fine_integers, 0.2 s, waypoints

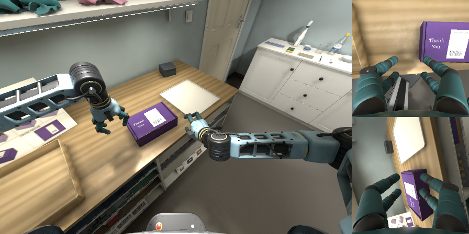R 497 -65 154, 82 29 -50, -48 -13 -87, 40, tips 18 -28 131, 19 28 131, -19 28 131, -19 -28 131. L 441 243 214, 14 10 -98, 60 -80 0, 48, tips 19 32 131, 19 -32 131, -19 -33 131, -19 32 131. Base. Head 0 49. Camera 132 0 609, 66 0 -75, 0 -100 0
49707,-6539,15399,-17509,12904,-7001,3972,1849,-2816,13111,1857,2776,13101,-1857,2765,13094,-1857,-2783,13110,44095,24341,21364,-29183,-9729,-2541,4810,1885,3229,13121,1857,-3201,13092,-1857,-3255,13108,-1857,3177,13094,0,0,0,-4,8495

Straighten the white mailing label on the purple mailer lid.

done
